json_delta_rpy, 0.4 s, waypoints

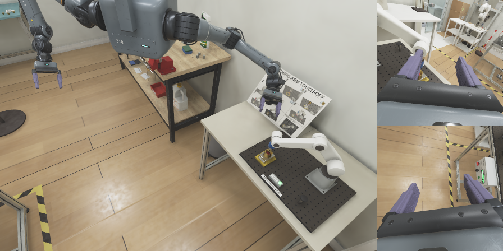R 276 -445 1090, 61 34 -72, 76 -51 40, 94. L 59 694 1063, 99 -1 -17, 0 -100 7, 70. Base. Camera 886 517 1752, -65 -19 -74, -31 95 2

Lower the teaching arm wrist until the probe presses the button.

{"right": {"position": {"x": 0.5, "y": 0.0, "z": 0.8}}, "left": {"position": {"x": 0.3, "y": -0.3, "z": 1.4}, "rotation": {"roll": 0.0, "pitch": -0.1, "yaw": -0.3}}, "base": {"forward": -0.5, "left": -0.5, "turn_left": 0.0}}
